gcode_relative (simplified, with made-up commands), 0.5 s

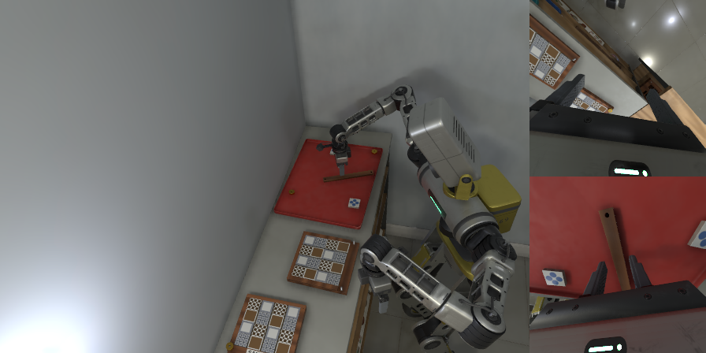R 278 -505 60, 0 0 -100, -14 -99 0, 40. L 402 221 298, 0 0 -100, 0 100 0, 110. Base. Camera 649 830 1466, -2 -71 -71, -97 19 -16

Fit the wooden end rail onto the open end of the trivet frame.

T1 G91 G1 X0.2 Y0.8 Z-34.7
